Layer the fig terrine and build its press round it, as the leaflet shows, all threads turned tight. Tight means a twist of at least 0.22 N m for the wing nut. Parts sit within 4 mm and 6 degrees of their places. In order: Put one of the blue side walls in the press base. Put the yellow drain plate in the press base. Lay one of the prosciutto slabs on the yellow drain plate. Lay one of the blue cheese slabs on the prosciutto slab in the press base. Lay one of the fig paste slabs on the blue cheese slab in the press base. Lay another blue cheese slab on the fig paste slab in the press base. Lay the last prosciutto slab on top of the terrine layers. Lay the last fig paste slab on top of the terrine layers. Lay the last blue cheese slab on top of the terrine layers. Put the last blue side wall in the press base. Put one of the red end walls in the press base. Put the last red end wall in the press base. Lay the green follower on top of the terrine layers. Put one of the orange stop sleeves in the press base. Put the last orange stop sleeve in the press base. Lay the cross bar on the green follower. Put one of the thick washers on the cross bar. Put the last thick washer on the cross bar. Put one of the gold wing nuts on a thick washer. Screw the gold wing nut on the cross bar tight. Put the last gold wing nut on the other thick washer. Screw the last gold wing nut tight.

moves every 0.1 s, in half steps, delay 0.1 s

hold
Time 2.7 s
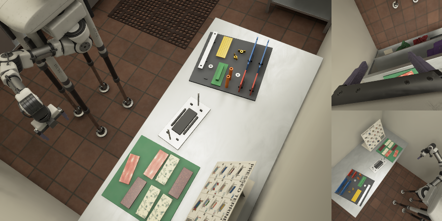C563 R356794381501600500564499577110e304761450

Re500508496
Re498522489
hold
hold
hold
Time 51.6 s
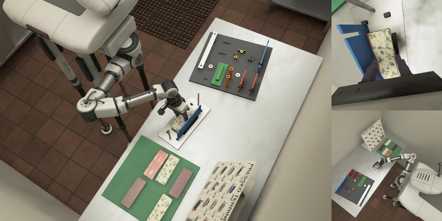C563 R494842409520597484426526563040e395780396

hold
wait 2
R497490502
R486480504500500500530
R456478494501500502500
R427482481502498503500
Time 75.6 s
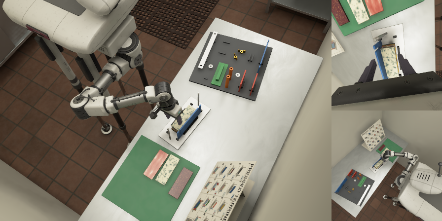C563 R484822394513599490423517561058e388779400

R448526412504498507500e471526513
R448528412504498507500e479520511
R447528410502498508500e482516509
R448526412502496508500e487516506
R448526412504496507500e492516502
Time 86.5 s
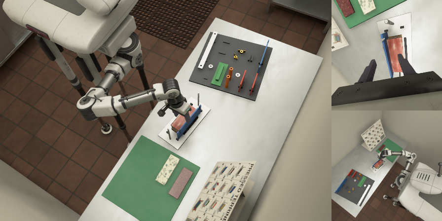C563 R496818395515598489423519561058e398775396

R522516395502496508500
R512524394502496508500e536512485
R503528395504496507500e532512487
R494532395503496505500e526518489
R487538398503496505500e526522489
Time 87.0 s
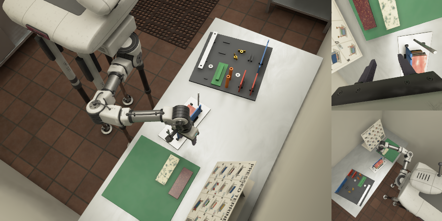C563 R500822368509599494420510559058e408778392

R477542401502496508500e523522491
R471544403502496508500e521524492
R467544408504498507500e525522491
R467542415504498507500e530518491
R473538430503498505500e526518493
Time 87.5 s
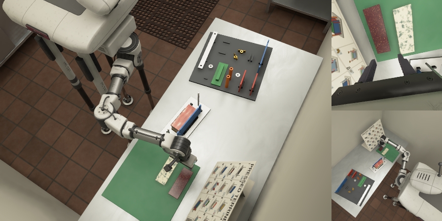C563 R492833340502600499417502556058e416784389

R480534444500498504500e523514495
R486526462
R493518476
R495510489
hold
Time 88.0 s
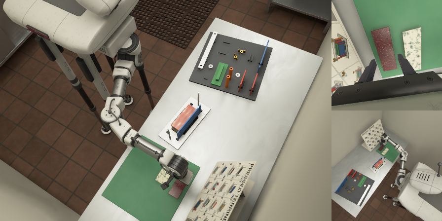C563 R488840329500600500417500555058e420787388

hold
hold
R500510500
R501520497
R501532497
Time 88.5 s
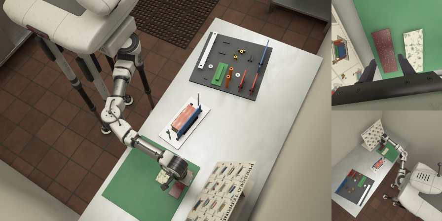C563 R488842329500600500417500555058e420787388

R501536497
R500536500500498500500
R500532500
R500520500
hold
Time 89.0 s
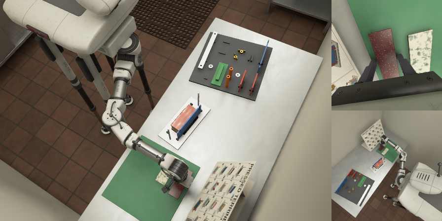C563 R488850329500600500416500554058e420792387

hold
R500500500500500500497
R500500500500500500496
hold
R500500500500500500497
hold
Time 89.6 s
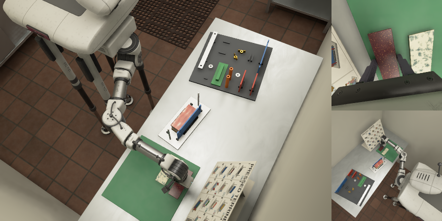C563 R488850329500600500416500554052e420793387

R500500500500500500497
hold
hold
R500500500500500500497
hold
hold
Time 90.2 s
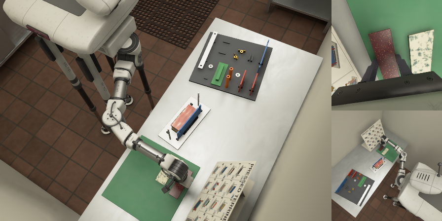C563 R488850329500600500416500554048e420793387

hold
R500488500500500500497
R500472504500500500496e497478502
R500452531500502500500
R502442560
R503438581500504500500
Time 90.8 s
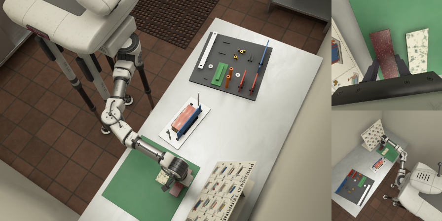C563 R488845331500600500416500555044e418789388

R502438588500506500500
R502440591e463464513
R503440592502504499500e466464514
R505442593502504499500e475462513
R504442591500506500500
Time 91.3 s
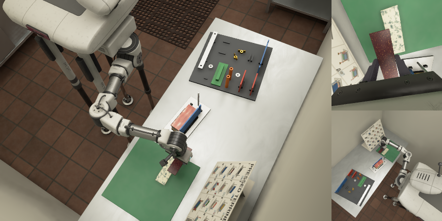C563 R489829353500600499418500558044e408781391

R503442592
R503440592503504501500
R504440594503504501500e491464512
R504444594501504502500e494460513
R503454597500506500500e497462514
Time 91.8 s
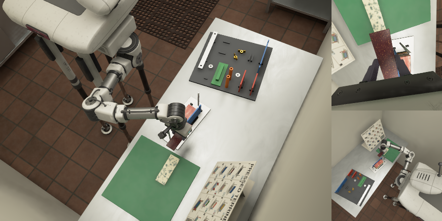C563 R490814377500600499421500561044e404772394

R505468600e497470511
R505504596502504499500e499488506
R504540587e499506498
R502570564503502501500e500522493
R501582544e501528490
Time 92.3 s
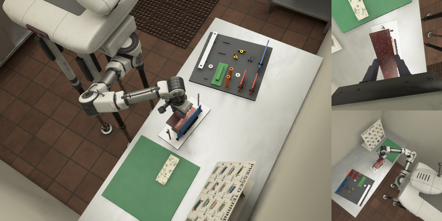C563 R492811401500600499423501564044e403767397

R502578527e501530490
R502562518
R500544512
R500528507
R500514504
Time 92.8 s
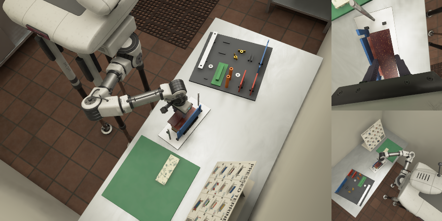C563 R492829409500600500423500564044e403774394

hold
hold
hold
R506512499502500499500
R511524498503500498500
R509526499
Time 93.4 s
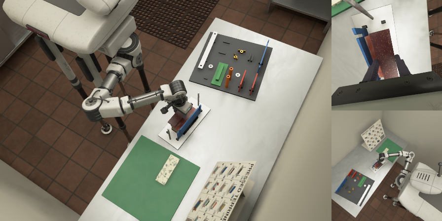C563 R492831409500600500423500564044e403775394

R504518500502500499512
hold
R500504500
hold
hold
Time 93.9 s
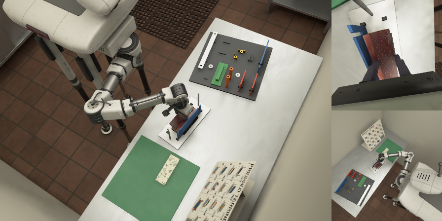C563 R494835409501600502423499564044e404778393

hold
hold
hold
R502498499494500494500
R503496498488500488500e481494507
R502494496481500481500
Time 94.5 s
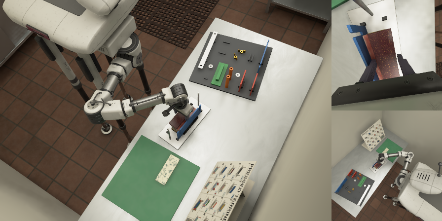C563 R494836409502600501423501564056e404778393

R504492495478500476500
R505492497482502478500
R503494498488500484500e477498512
R502496499493500493500
R500498500498500497500
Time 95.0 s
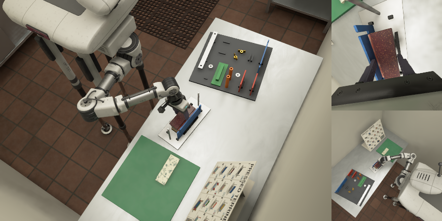C563 R495834408519597485426524563056e396778396

hold
R500500500500500500482
hold
hold
hold
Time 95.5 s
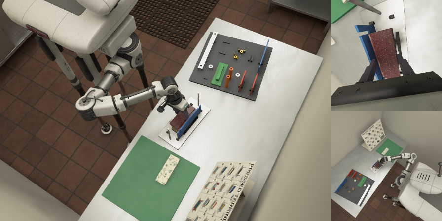C563 R495833408520597484426526563049e395778397

hold
hold
hold
R497490502
R491480501500500500521
R481468481501498502500
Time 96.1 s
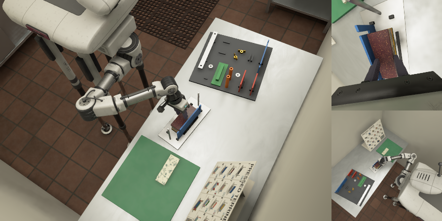C563 R494833408520597484426526563038e395777397

R471462457503498505500
R457472430505496509500
R448488415507494512500e460510520
R442502409507494512500e465510519
R442508406506494510500e468512517
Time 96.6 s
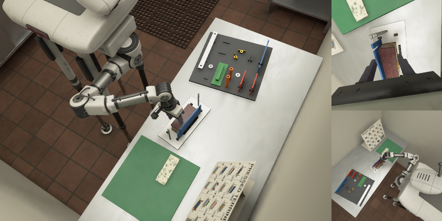C563 R486826395515598488423519561059e387778401

R446512404506494510500e482514509
R452516403506494510500e496514500
R462520399506494510500e509510492
R475526398504494510500e525510483
R494530403504494510500e540512473
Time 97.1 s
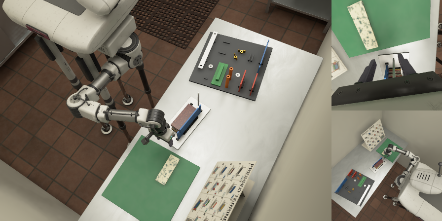C563 R472830370507600496419509557059e383782402

R510532409505496509500e553514468
R517532424504496507500e554514469
R517530440503496505500e546512476
R514524461
R510518478
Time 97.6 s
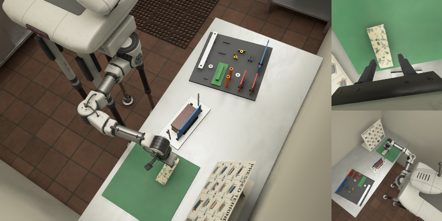C563 R473838349501600501416500554059e395785395

R505508490
hold
hold
hold
R499510498
R499520498
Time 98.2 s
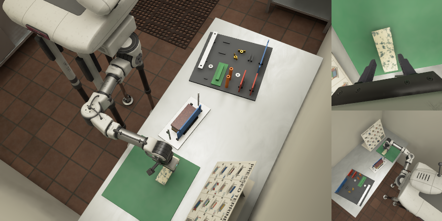C563 R474840346500600500416500554059e398787394

R498530497
R498534497
R498536497
R500532500e502508499
R500520500e500500500
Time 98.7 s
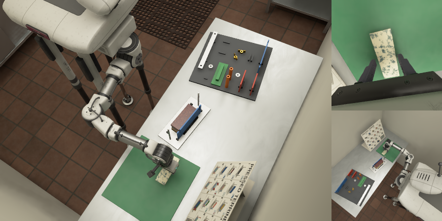C563 R473848345500600500416500554059e398791394

R500506500
hold
R500502500500500500491
R500500500
hold
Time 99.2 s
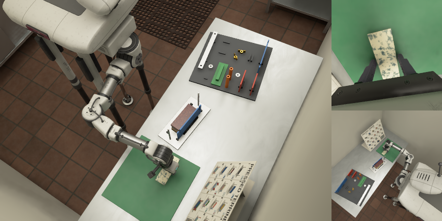C563 R473850345500600500416500554059e397791394

hold
hold
hold
R500486500
R505470504
R526456524500502500500
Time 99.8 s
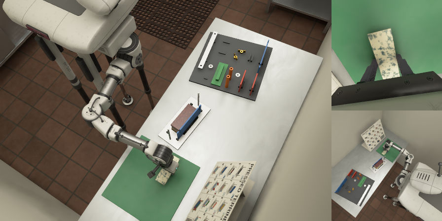C563 R473848345500600500416500554051e397790394

R551448549
R568446564498504501500e534466491
R575448569500506500500e540466489
R575452572500506500500e545470489
R575452572500504500500e548472490
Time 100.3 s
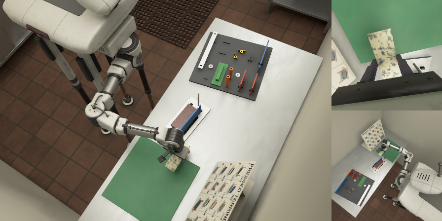C563 R488835359500600500418500557051e404783392

R570452576500504500500e551468492
R565450582502506499500e546468495
R547452588502506499500e532470499
R526456596500506500500e517468504
R492466599500506500500e487472510
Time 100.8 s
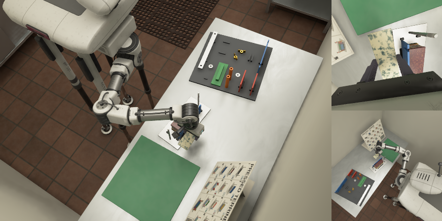C563 R504823380500600500420500561051e415775391

R462476599500506500500e462480514
R442494589e447492516
R442514581502504499500e444502516
R457534564503504501500
R473544545
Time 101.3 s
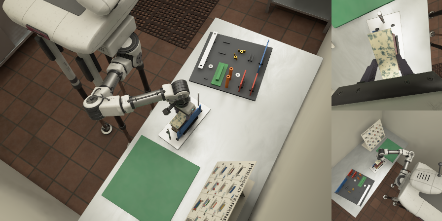C563 R493822405500600499424501564051e404772394

R488542526
R497530514
R499516506
hold
hold
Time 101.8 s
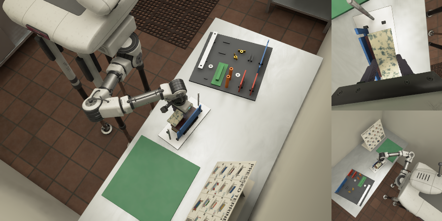C563 R492828409500600500424500564051e404775394

hold
R507512500
R513522502
R511524503e511504495
R506518501500500500504
hold
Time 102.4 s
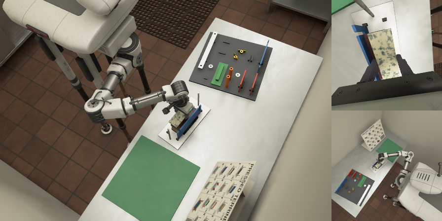C563 R494833409500600500424500565051e405776393

hold
R500500500
hold
hold
R500500500499500498500
R502498499496500493500
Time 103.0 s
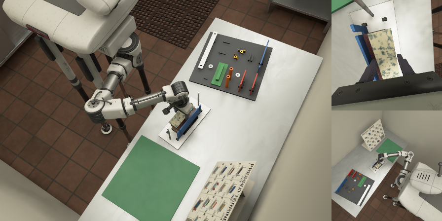C563 R494833409500600500424500565055e405776393

R503496498492500486500
R504496495485500479500
R504494495481500477500
R503494498482500478500e464500515
R503494498488500484500
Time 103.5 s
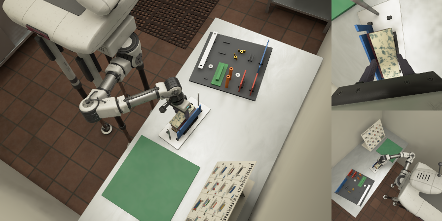C563 R495832408516598487425521563055e397778396

R502498499495500491500
R502500499498500497500
R500500500
R500500500500500500482
hold
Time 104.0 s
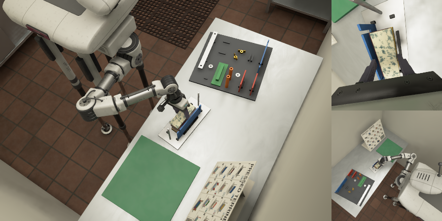C563 R495831408520597484426526563055e395778396

R500500500
hold
hold
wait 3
R497490502
R494476506500500500486
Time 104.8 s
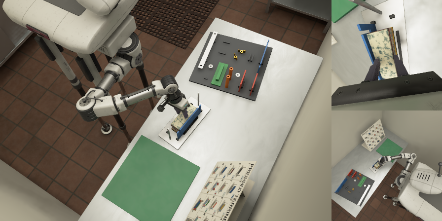C563 R495831408520597484426526563037e395778396

R502450511501498502500
R515430517500496504500
R535418526501494506500e554444493
R551416537501494506500e575436492
R568432550504494507500e595440491
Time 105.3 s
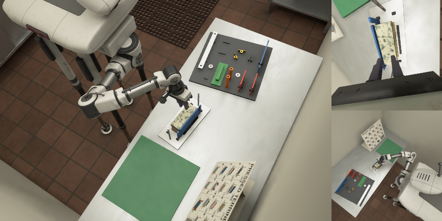C563 R501813414517597486423522560023e405767396

R581456558504492507500e613456489
R588482563503492505500e629492481
R592500566502494503500e634504486
R592512566503494505500e628498499
R592514566503494505500e621488513
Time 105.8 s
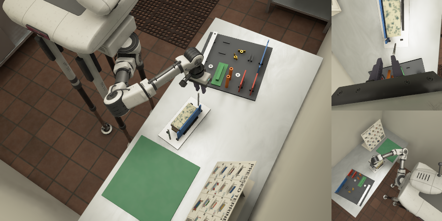C563 R521808428513599489419517556023e431763393

R593514567502494503500e624510515
R593514567502494503500e626528519
R592516566504494502500
R592516566504494502500
R592514566502494503500
